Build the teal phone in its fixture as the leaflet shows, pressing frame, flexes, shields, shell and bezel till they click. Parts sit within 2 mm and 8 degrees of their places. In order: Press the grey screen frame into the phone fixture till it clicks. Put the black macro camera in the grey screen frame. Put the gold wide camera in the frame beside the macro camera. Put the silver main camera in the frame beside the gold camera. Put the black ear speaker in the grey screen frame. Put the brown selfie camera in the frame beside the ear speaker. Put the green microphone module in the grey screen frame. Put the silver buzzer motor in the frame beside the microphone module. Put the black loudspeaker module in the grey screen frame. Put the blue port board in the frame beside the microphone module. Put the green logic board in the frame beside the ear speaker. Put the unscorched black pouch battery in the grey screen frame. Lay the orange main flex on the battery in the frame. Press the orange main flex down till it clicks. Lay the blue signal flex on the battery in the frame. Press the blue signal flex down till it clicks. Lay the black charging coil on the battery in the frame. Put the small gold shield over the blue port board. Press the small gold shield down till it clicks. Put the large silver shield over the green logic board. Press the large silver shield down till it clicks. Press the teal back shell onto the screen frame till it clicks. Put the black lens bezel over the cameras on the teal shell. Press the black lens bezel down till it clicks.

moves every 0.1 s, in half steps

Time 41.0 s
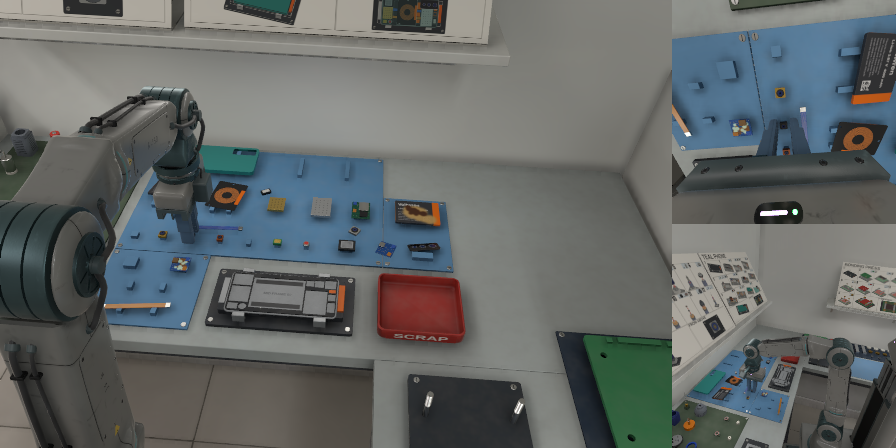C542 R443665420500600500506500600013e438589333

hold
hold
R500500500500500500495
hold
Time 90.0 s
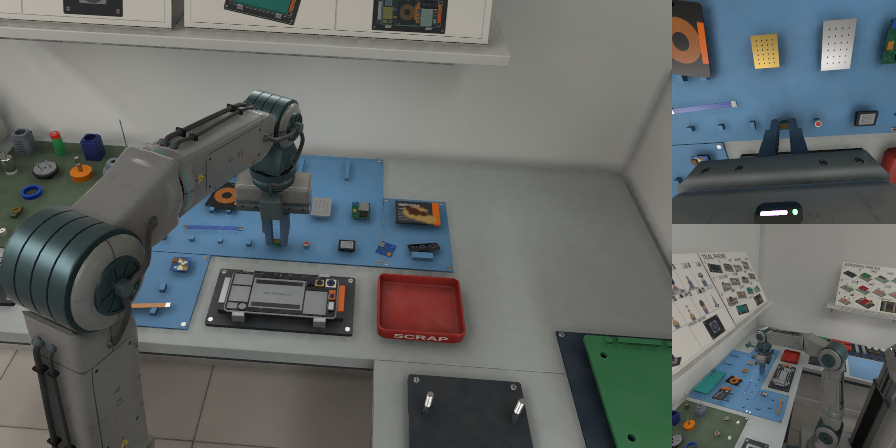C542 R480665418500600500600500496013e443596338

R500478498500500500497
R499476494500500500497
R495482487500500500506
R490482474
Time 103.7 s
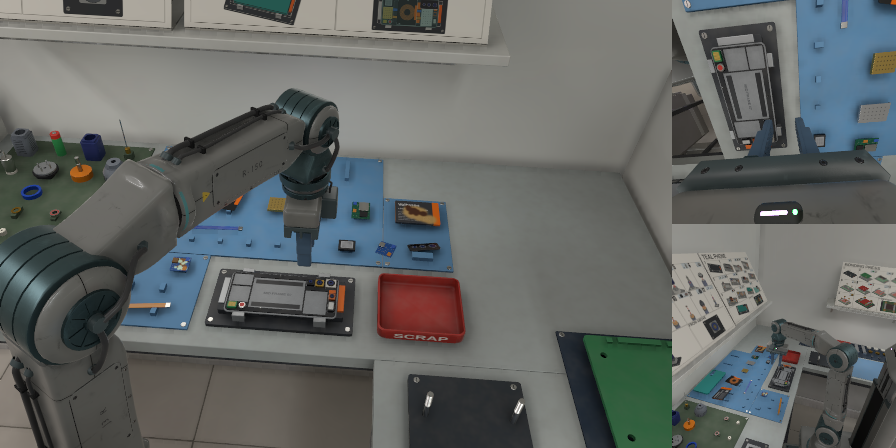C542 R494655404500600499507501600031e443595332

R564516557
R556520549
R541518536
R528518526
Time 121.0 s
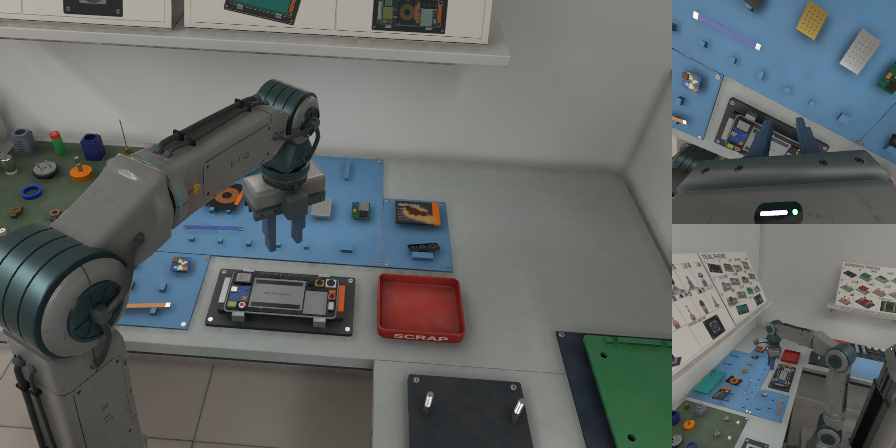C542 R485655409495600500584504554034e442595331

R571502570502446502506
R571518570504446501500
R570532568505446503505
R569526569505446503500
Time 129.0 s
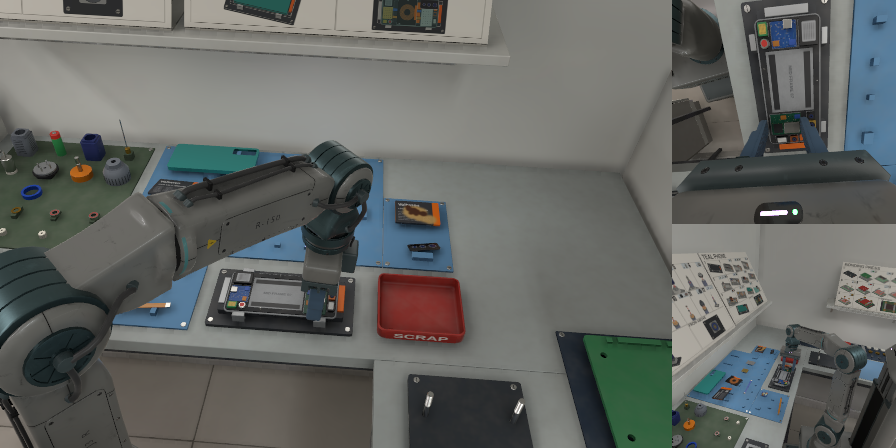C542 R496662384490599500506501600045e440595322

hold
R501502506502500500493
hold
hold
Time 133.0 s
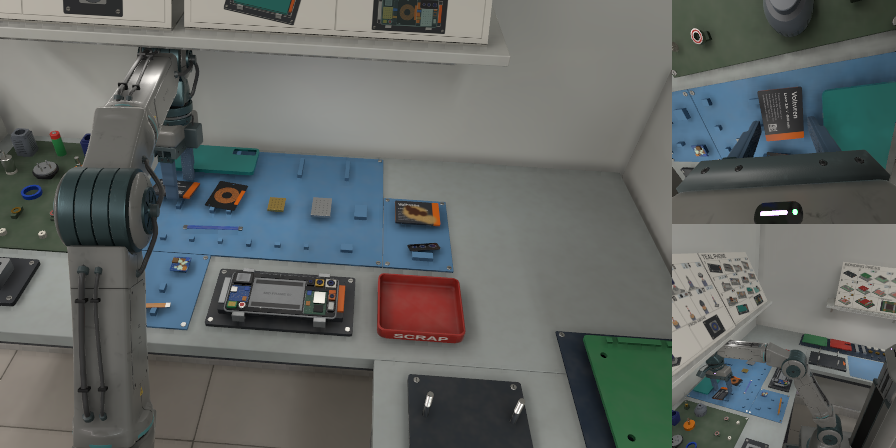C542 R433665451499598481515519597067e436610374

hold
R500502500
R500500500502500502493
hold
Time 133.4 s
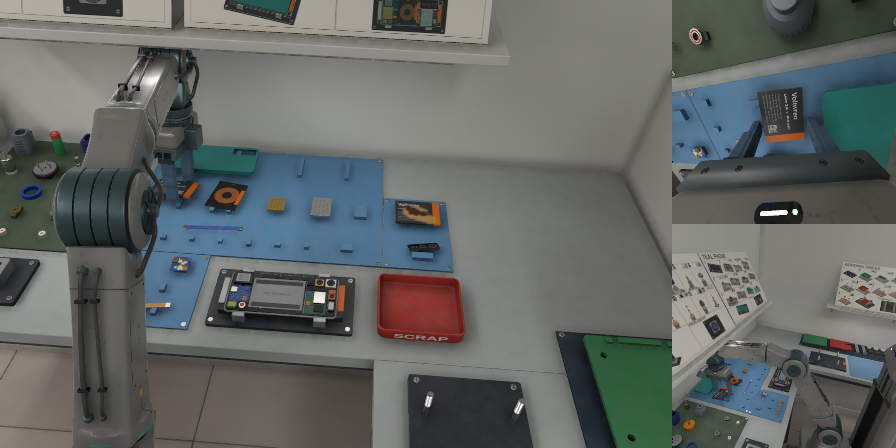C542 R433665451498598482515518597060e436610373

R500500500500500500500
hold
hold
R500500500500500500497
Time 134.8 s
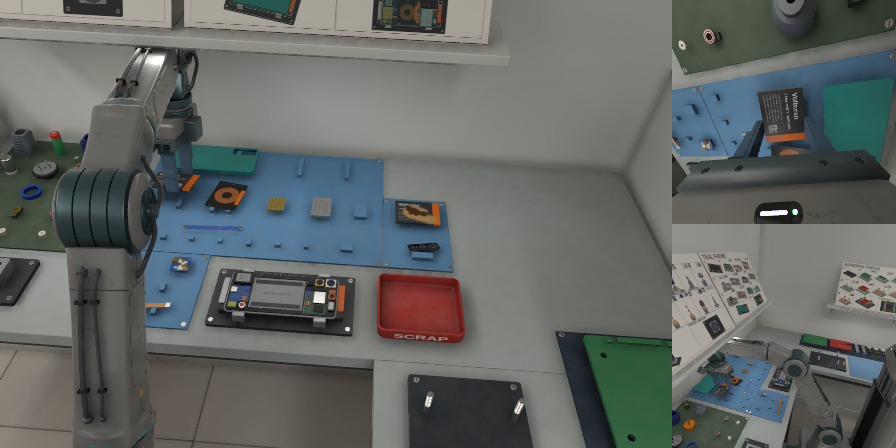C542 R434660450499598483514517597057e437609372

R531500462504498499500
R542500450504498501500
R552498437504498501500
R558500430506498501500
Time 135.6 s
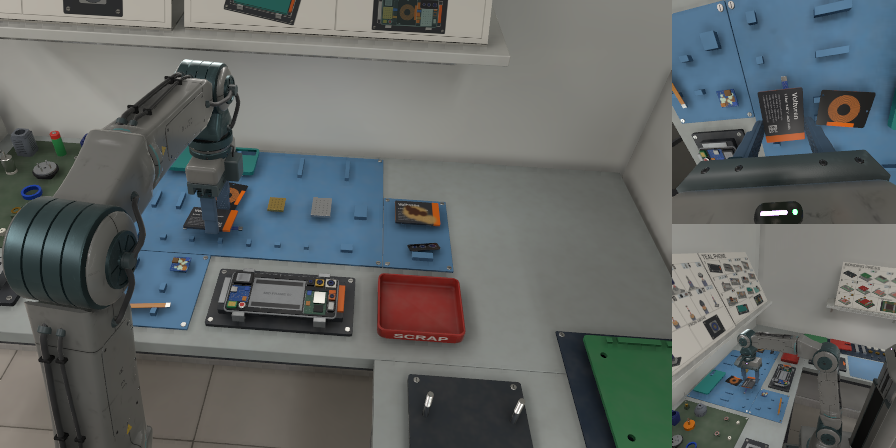C542 R456659423499600490511510599057e440597342

R565464424504498499500
R565474422506498501500
R563494423506498499500
R561506425504498499500
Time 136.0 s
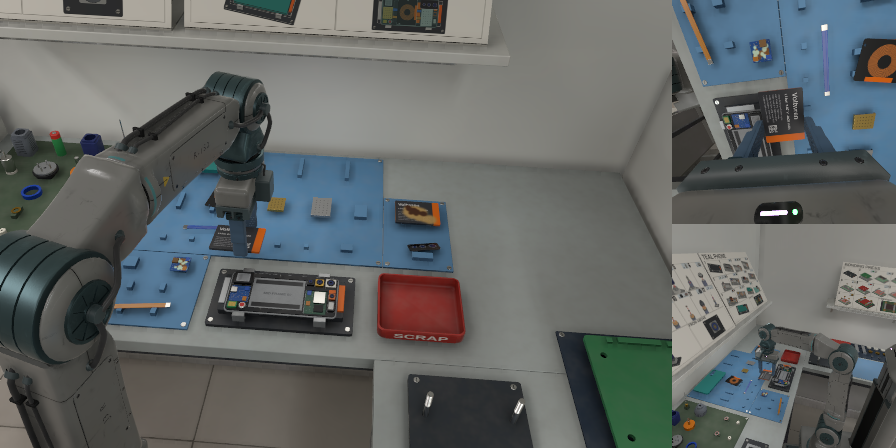C542 R470655406500600495510505599057e439595327

R558510430504498499500
R552514439504498499500
R544514447504498499500
R534514460504498499500
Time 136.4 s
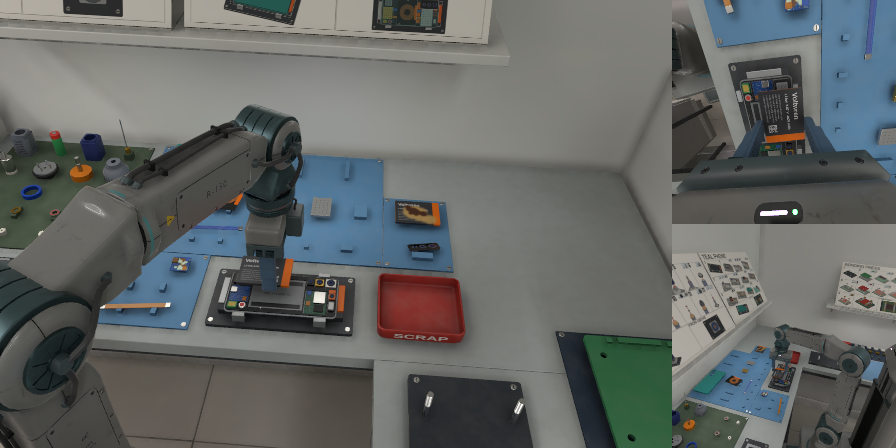C542 R482658393500600498508502600057e437595318

R524512470504498499500
R515510484
R507508492
R503504497
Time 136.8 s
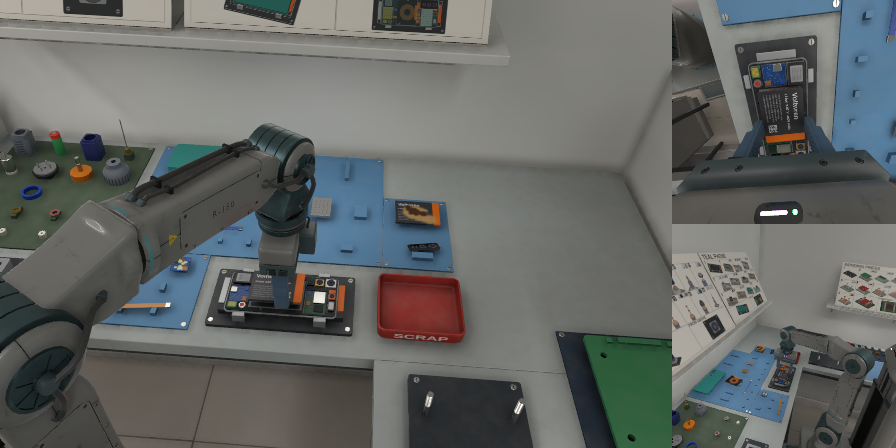C542 R485660389500600500507500600057e437595315

hold
hold
hold
R498504500
R498510500
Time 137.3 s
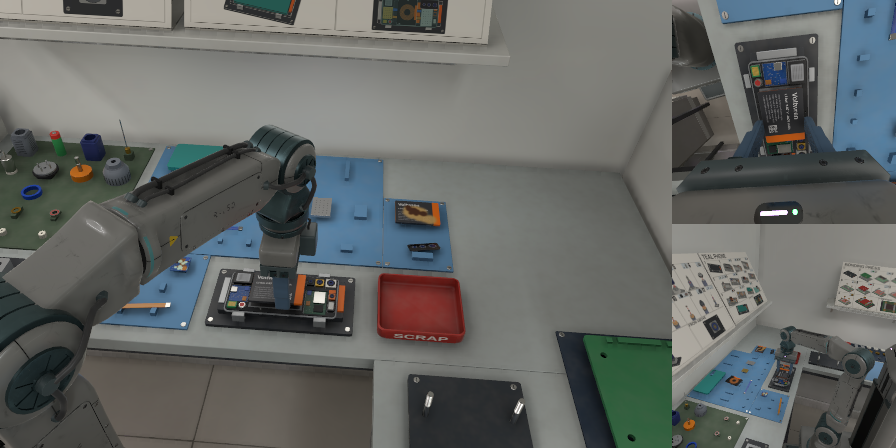C542 R485660388500600499507500600057e437595315

R500512500502500500500
R500510500
R500508498
hold
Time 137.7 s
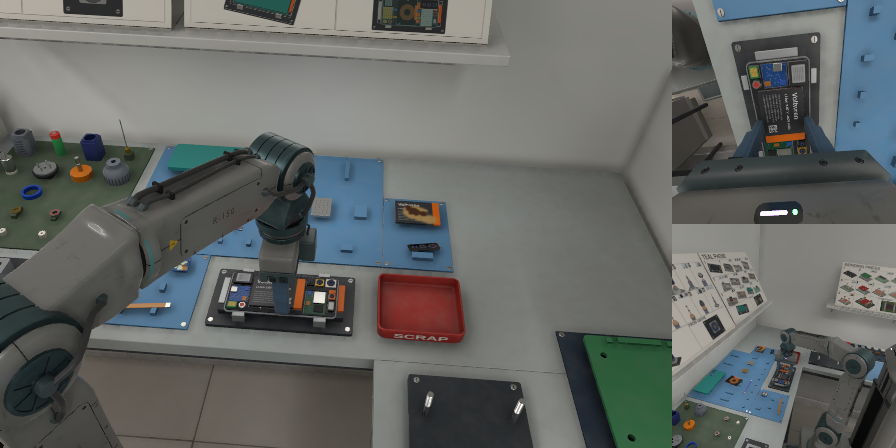C542 R485663388501600500507500600057e437595315

R502502500
R503502497
R502502498
R498502498
R498502500
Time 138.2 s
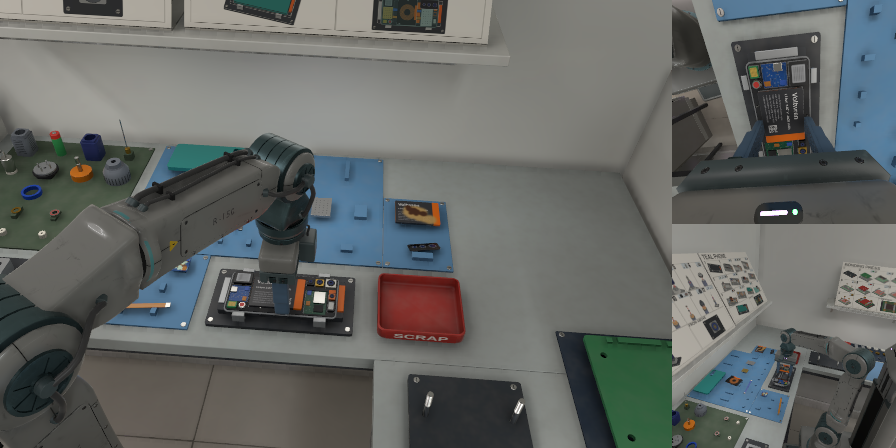C542 R485663388501600500507500600057e437595315

R499502504
R501502504
R505502503
R502502500
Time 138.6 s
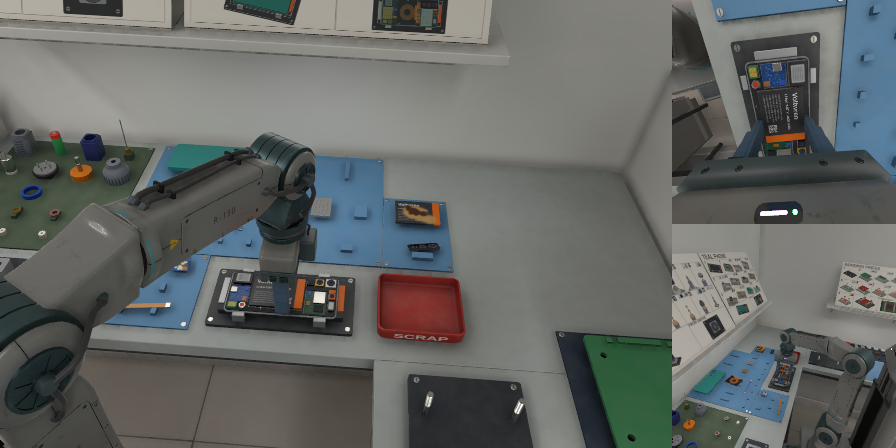C542 R485663389500600500507500600057e437595315

R502502500500500500500
R500502498
hold
hold
R500500500
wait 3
R500500500500500500510
R500500500500500500505
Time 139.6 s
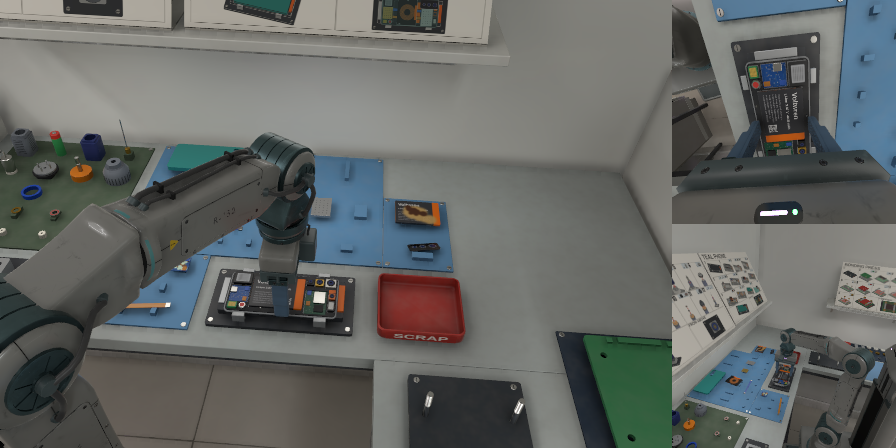C542 R485663388500600500507500600065e437595315

hold
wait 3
R500492500
R500486500
R496484499
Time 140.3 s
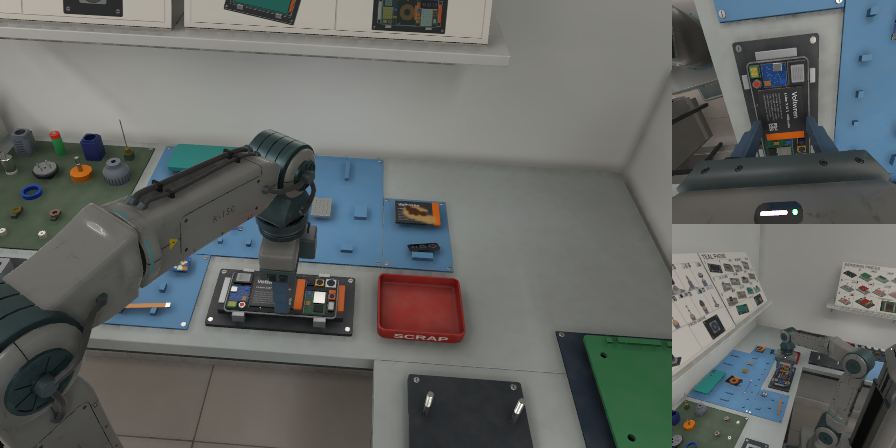C542 R485662388500600500507500600062e437595315

R487486499500498500493
R472484496
R456482495500496500488
R437482493500496500500
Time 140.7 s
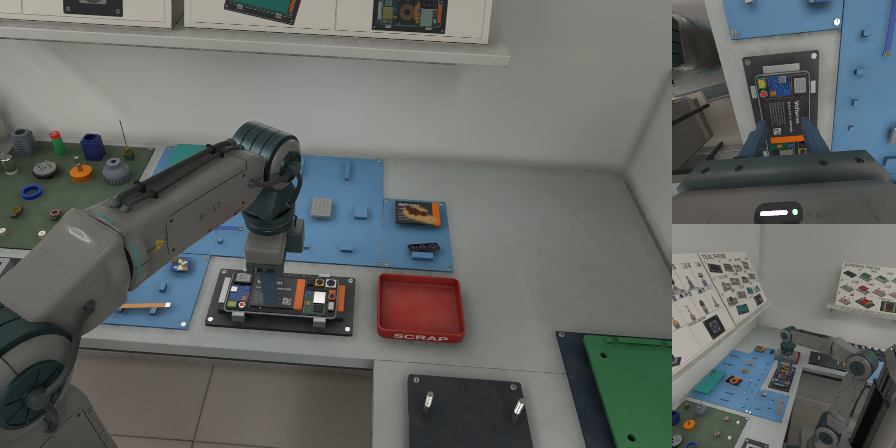C542 R480658388501600500506499600049e435595311

R425484492498496500493
R416488492500494500500
R410494493500494502493
R408498492500496502500
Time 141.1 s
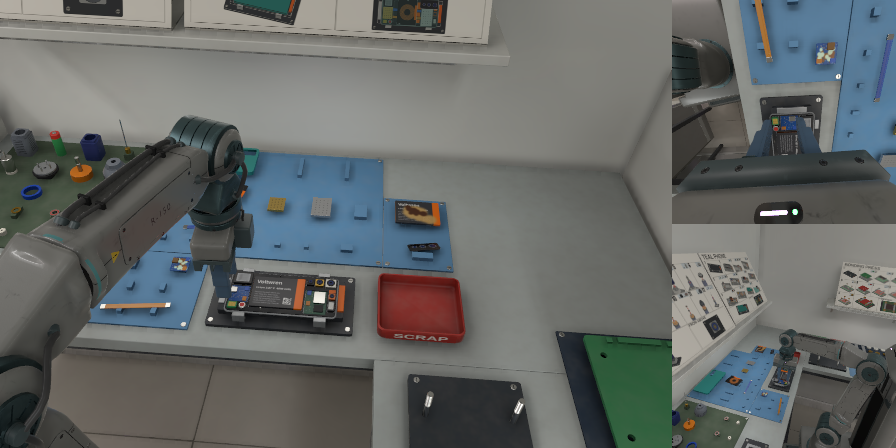C542 R462655386501600500502500600035e433597302

R414502490498496500500
R447502493e479504486
R483500498500498502500e466502503
Re465502508
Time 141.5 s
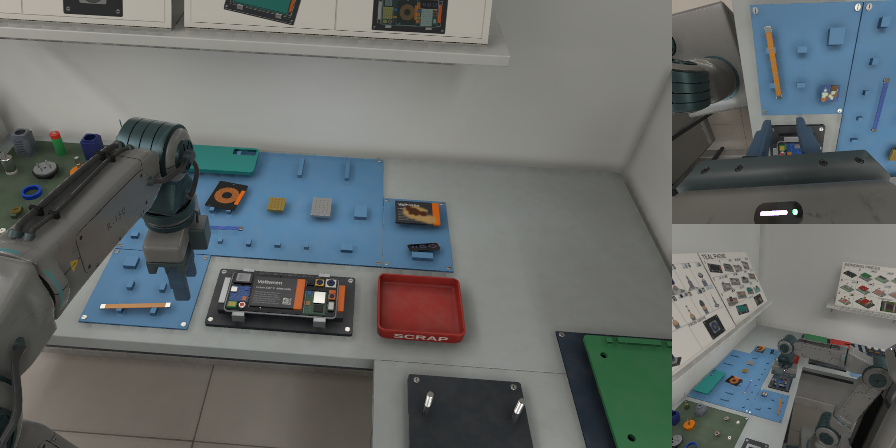C542 R450655385501600500500500600035e428598299

Re467502509
R500500502e466502512
Re464502514
Re464502514
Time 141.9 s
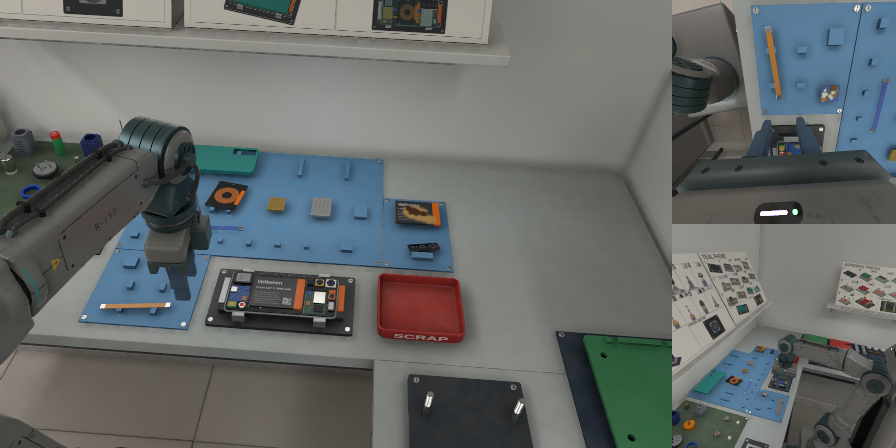C542 R450655385500600500500500600035e421598301

R500500500e464504514
Re464504514
Re464506514
R500500500e463506516
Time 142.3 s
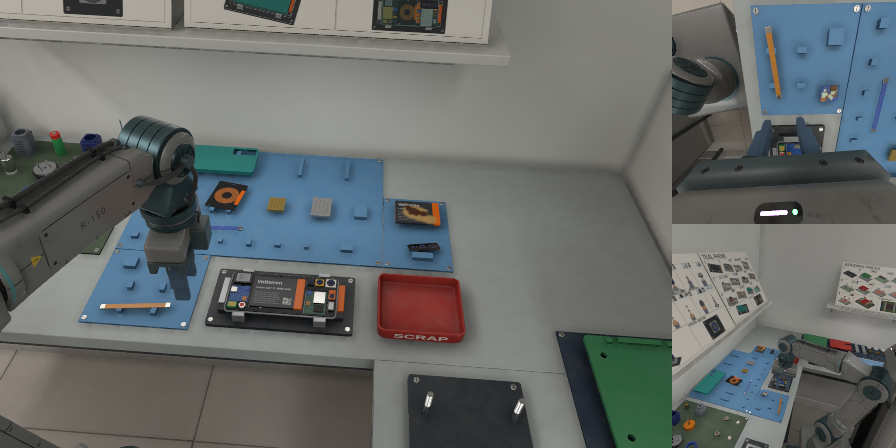C542 R450655385500600500499500600035e413599304

Re461508519
Re460508521
Re460510523
Re459512526
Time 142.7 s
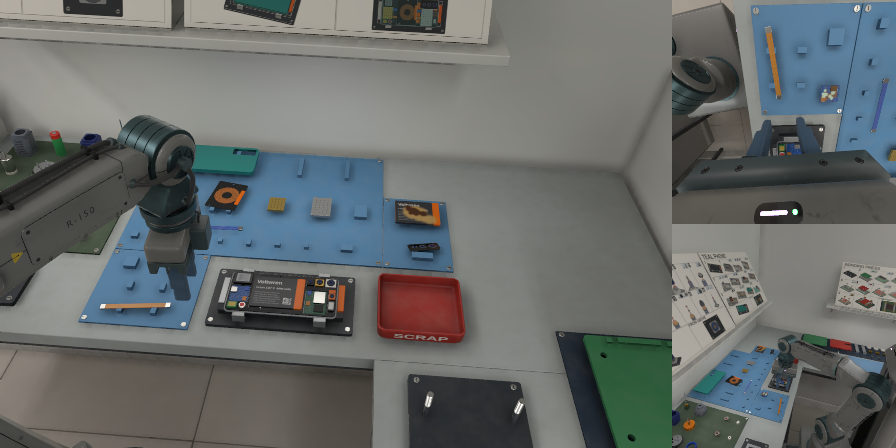C542 R450655385500600500500500600035e405601309

R492500500500500500493e458514522
R460506497500498500500e455518500
R431512493500496498494e454524477
R425514492500494498500e461524470
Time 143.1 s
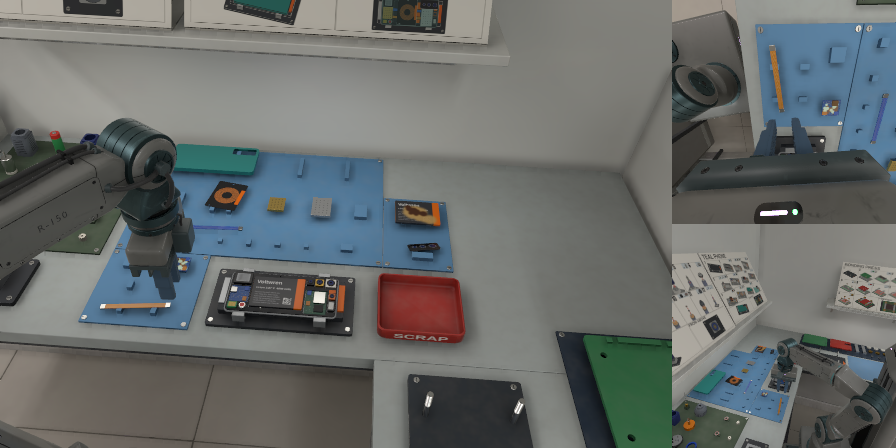C542 R442657384501600500498500600022e395605310

R437516493e470520474
R454518496500496502500e480514482
R467516497
R481512498
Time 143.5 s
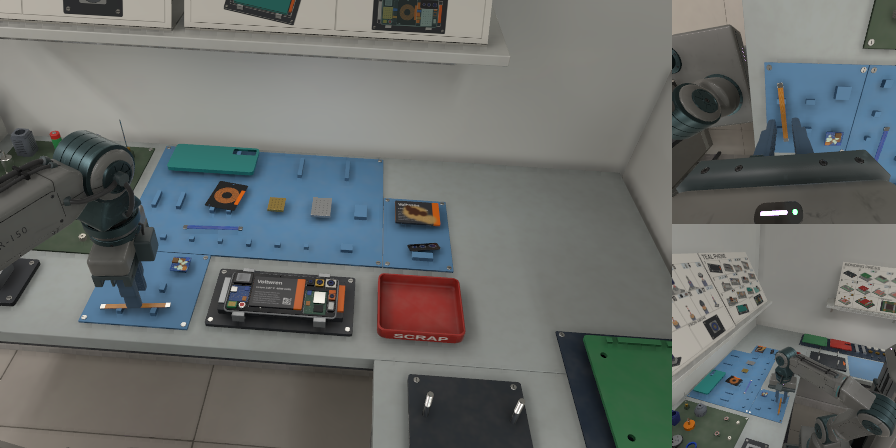C542 R432660383500600500495500600022e390609305

R492508500500498500500
R498506500
hold
hold
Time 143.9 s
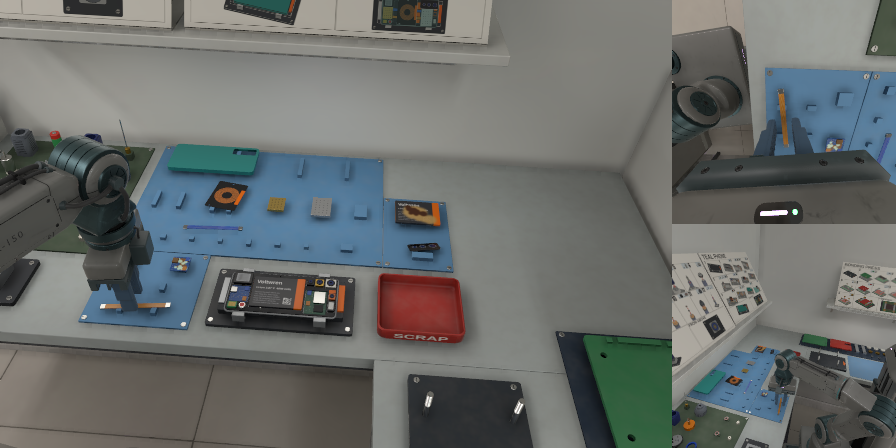C542 R430662383500600500494500600022e390609304

R500500500500500500493
R500506500
R502510500
R502512500
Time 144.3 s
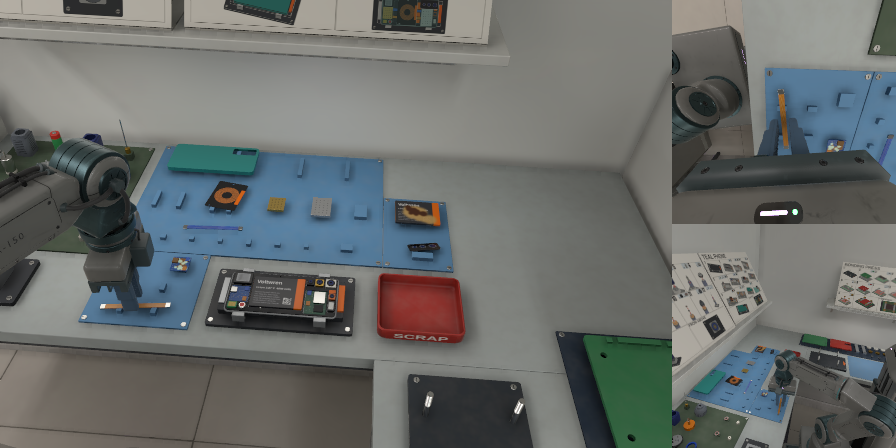C542 R430663383500600500494500600015e390609304

R502512500
R500510500
R500506500
hold
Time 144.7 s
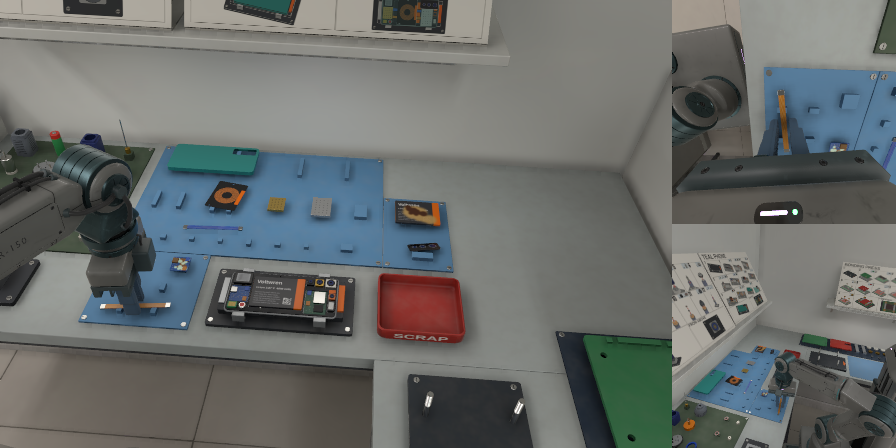C542 R431665383501600500494500600015e390609304

hold
R500500500500502500492
hold
hold
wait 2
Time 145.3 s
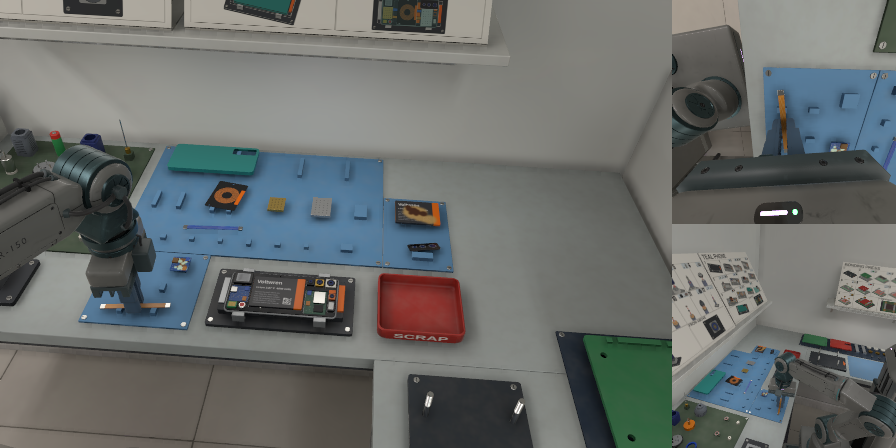C542 R431665383501600500495500600007e390609304

hold
R500488500e497500503
R502478500e499500504
R506476501e503498505
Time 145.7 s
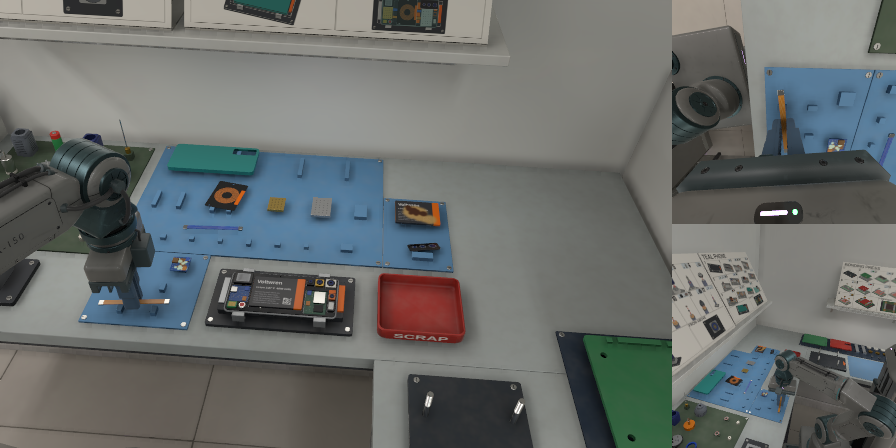C542 R431662383501600500495500600007e390609305

R516480500e508494507
R533480501500502500500e515490513
R549478501500504500500e523484520
R570480503500504500500e533480528
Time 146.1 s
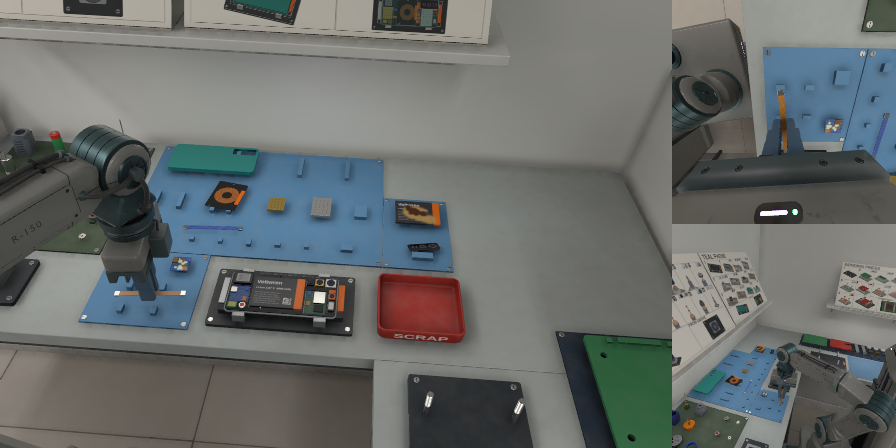C542 R437658383500600500496500600007e393607307

R585482504500506500500e542474532
R597486505500506500500e551474536
R601492504500506500500e557474536
R601500502500506500500e561476534
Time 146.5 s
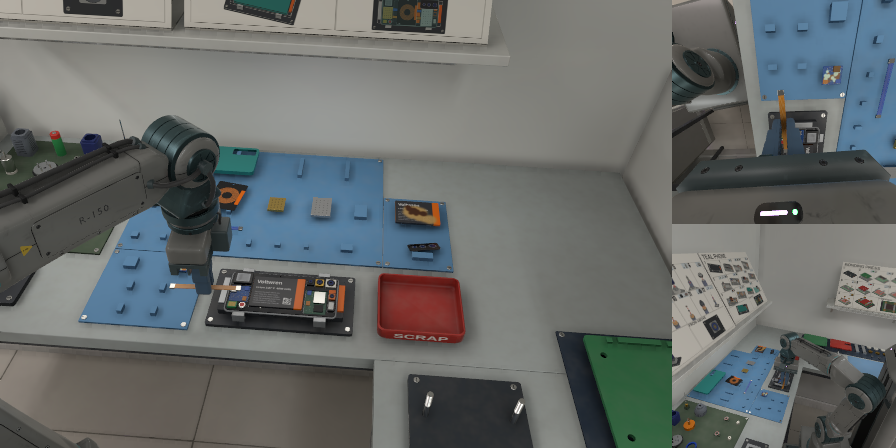C542 R460655384500600500501500600007e403601314

R597506503e560478532
R587510503500504498500
R574514502500506498500
R556516502
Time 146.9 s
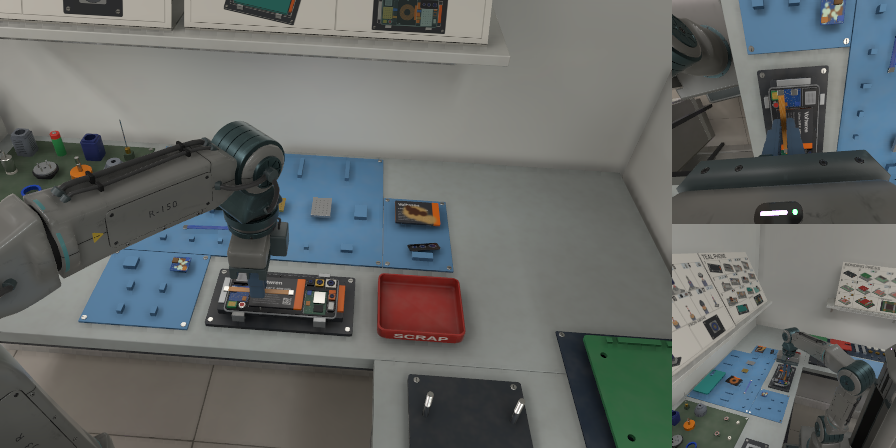C542 R478657384500600500505500600007e416597320

R539518502500504500500
R521514502
R511510502
R504506501
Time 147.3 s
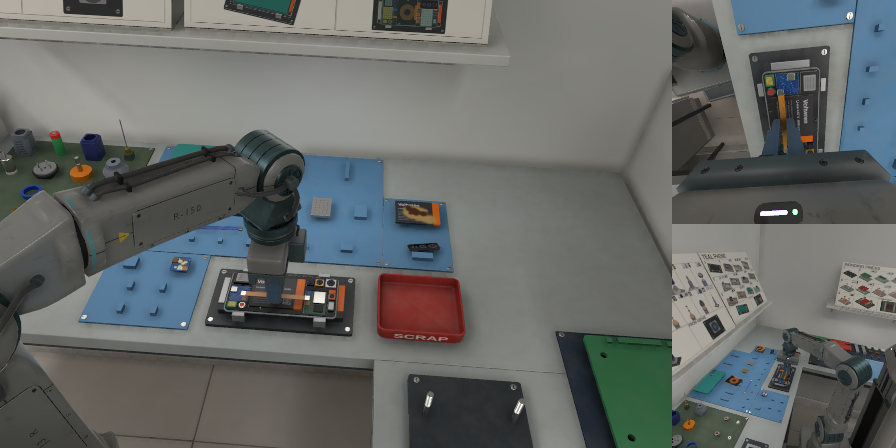C542 R482660385500600500506500600007e421596322

hold
hold
hold
R500502500
R500504500
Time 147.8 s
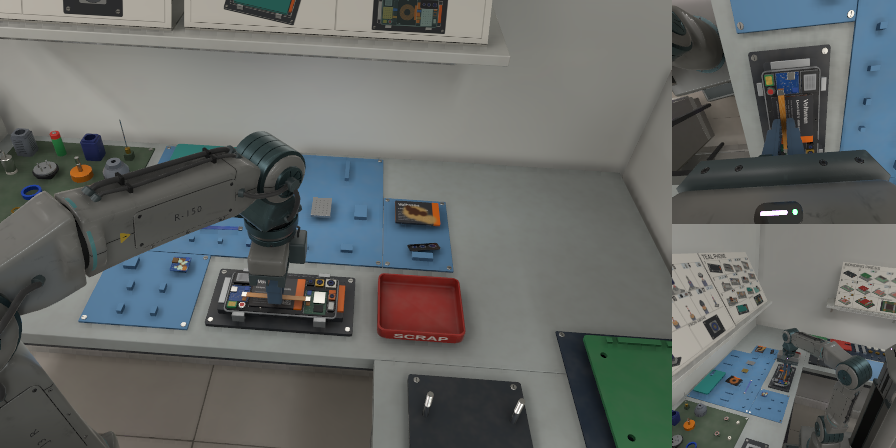C542 R482661385500600500506500600007e421596322

R500506500
R500506500
R500506500
hold
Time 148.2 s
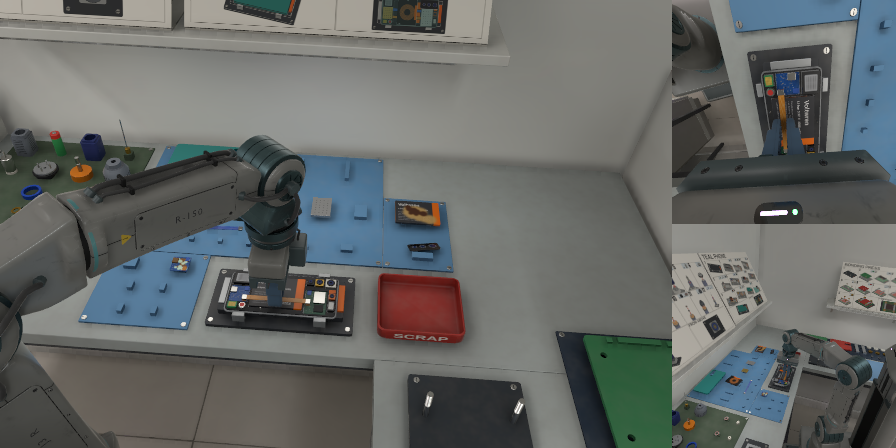C542 R482662385500600500506500600007e421596322

R500502500
hold
hold
hold
hold
R500502500500500500505
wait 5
R500498500
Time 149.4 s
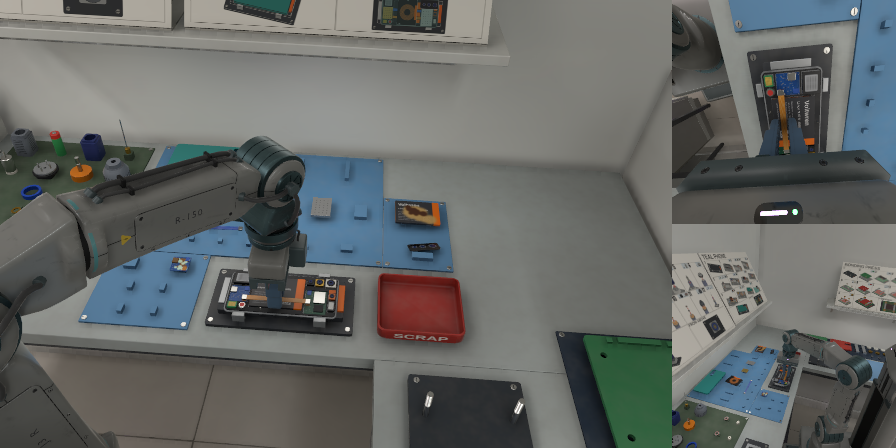C542 R482662385500600500506500600012e421596322

R500492500
R500490500
hold
R500500500
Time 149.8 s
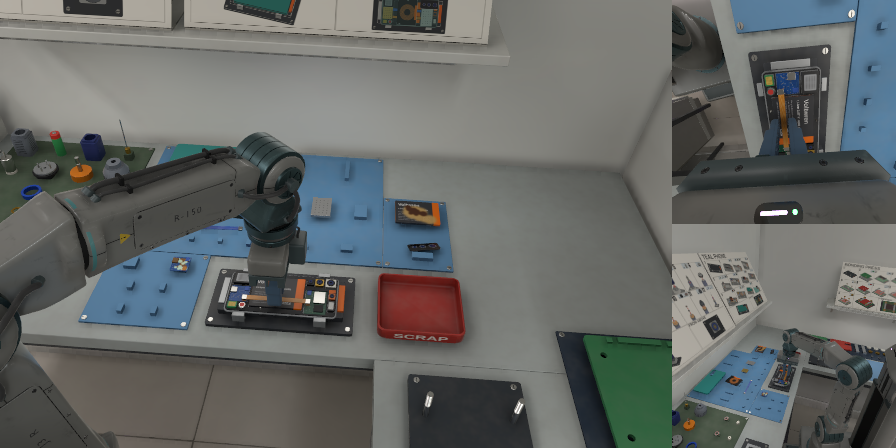C542 R482661385500600500506500600012e421596322

R500500500500500500488
R500500500
hold
hold
hold
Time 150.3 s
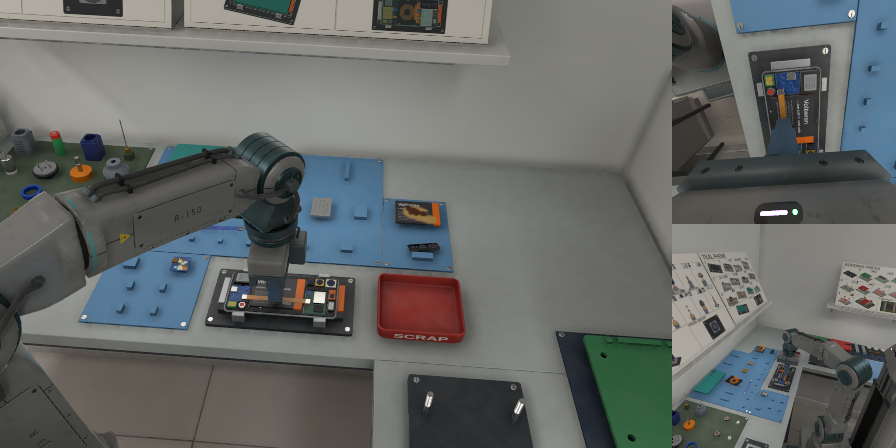C542 R482661385500600500506500600000e421596322

R500504500
R500506500
R500508500
R500508500
R500512500
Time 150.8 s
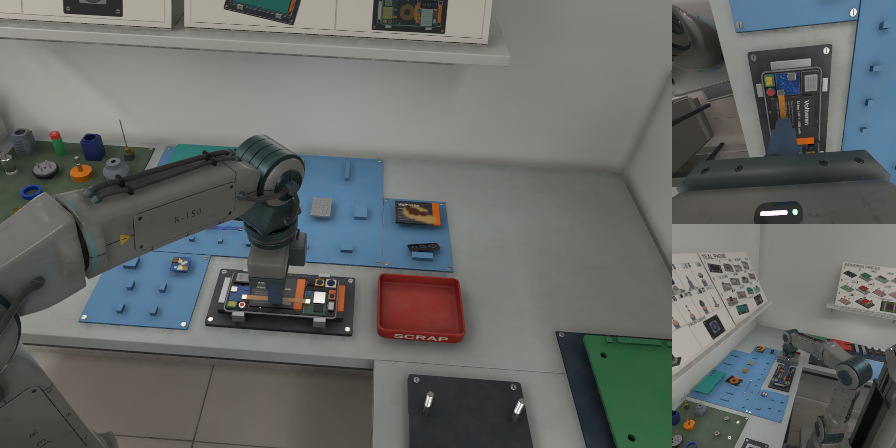C542 R482662385500600500506500600000e421596322

R500516500
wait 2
R500510500
R500506500
R500500500
R500494500
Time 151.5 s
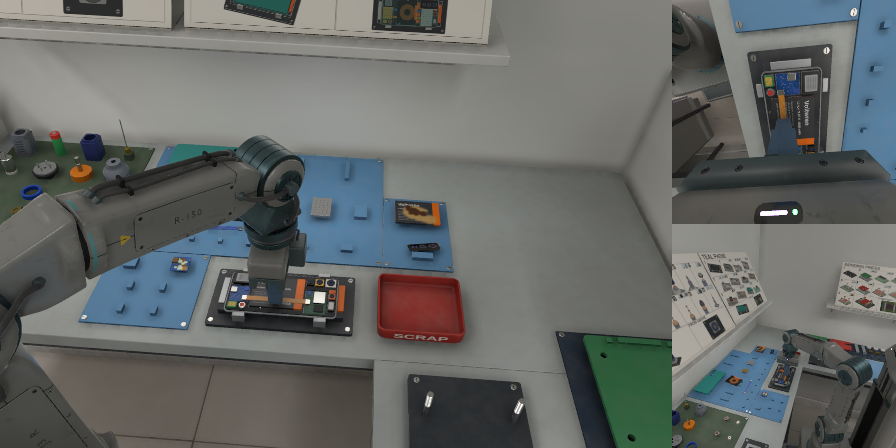C542 R482662385500600500506500600000e421596322

hold
hold
hold
R494490510500500500510
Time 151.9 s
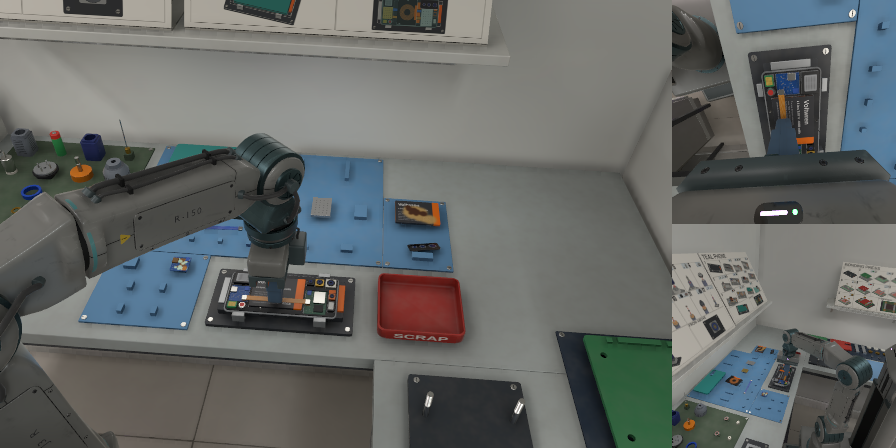C542 R482661385500600500506500600000e421596321

R484480522500500500509e497500507
R472478539
R463480553
R453484566500498500503
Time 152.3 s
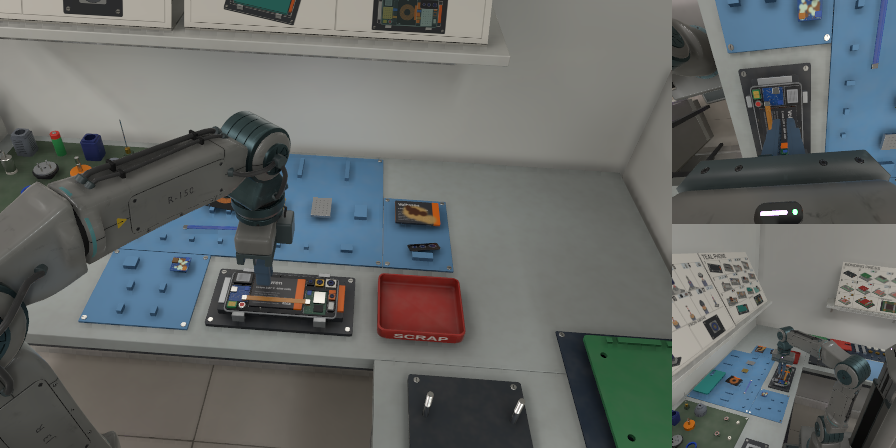C542 R477657393500600500506500600008e422596323

R447488573500496500506
R444494578
R444500578502498500504
R445506576502498500500
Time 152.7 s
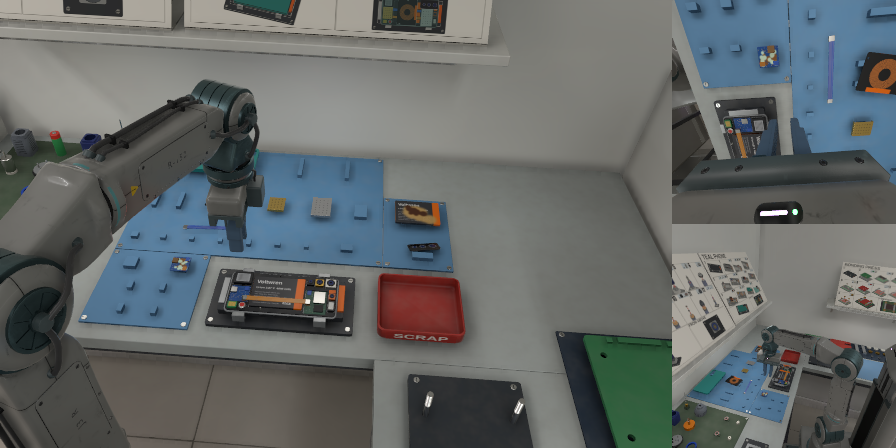C542 R466655407500600500504500600018e432595327

R449510573500496502503
R455514565
R461518556
R468518542502498500500
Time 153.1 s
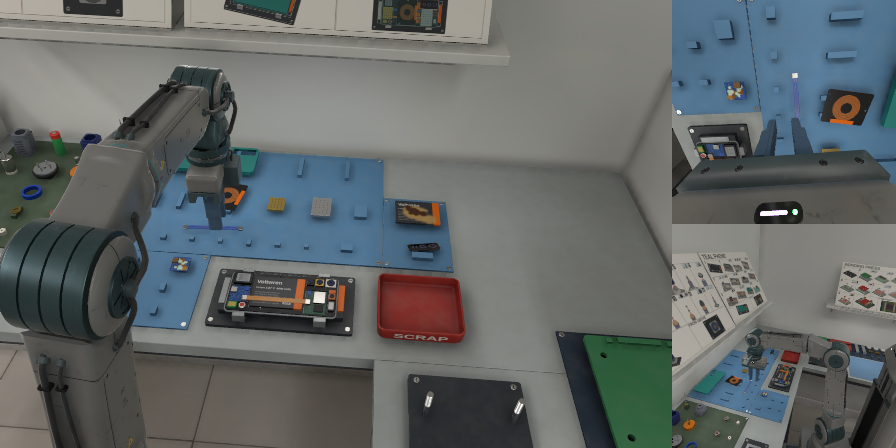C542 R454658423500600500502500600021e445596335

R478518530
R487514517
R496510509
R498506502
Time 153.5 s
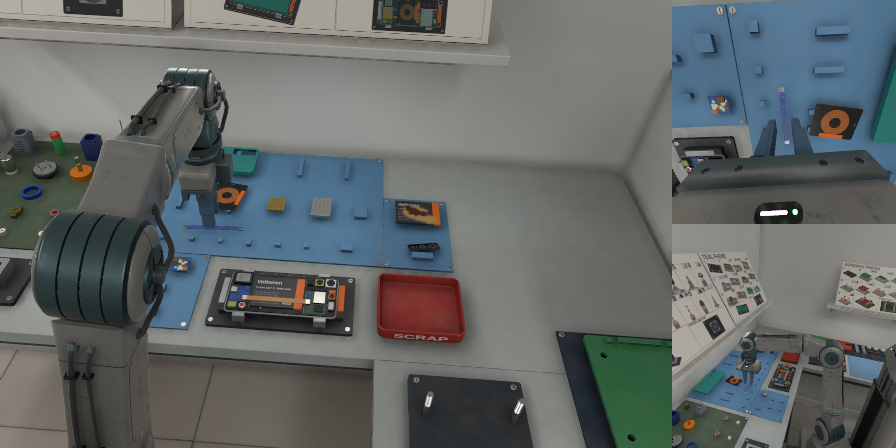C542 R451661427500600500501500600021e448597339

hold
hold
hold
R500508500500498500493
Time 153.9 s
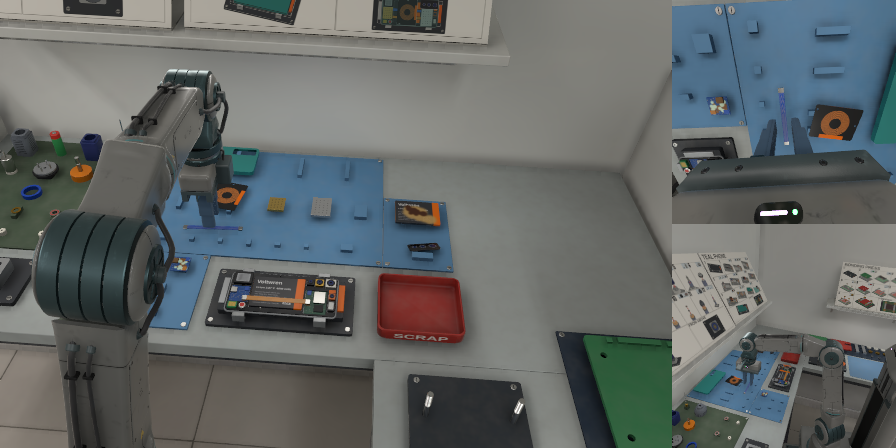C542 R451662427500600500501500600021e448597339

R500518500
R500522500e511502502
R500520500
R502514500
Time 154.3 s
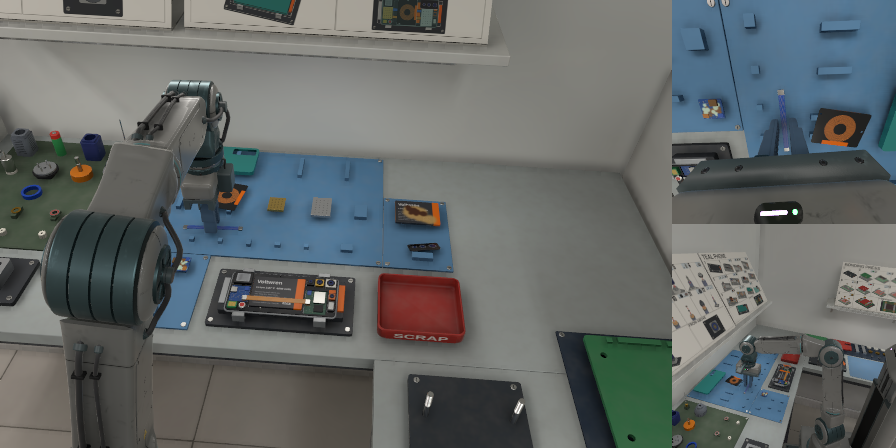C542 R451666427500600500501500600014e450597339

R500508500
hold
hold
R500500500500500500493
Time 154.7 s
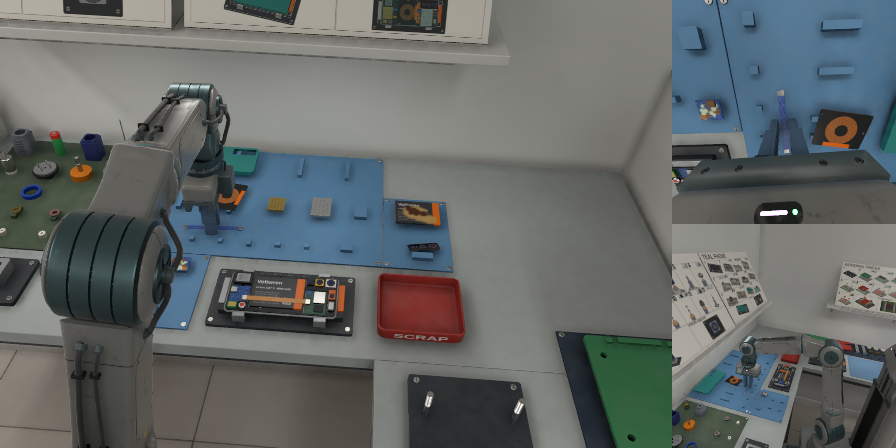C542 R451667427500600500501500600014e450597340

hold
hold
hold
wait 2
R500482500
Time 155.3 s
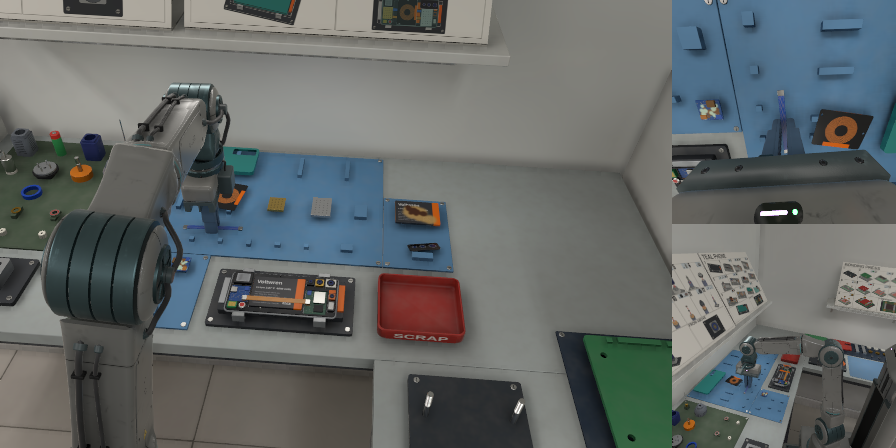C542 R451667427500600500501500600007e450597340

R500466498
R503468495
R510478490
R520480477
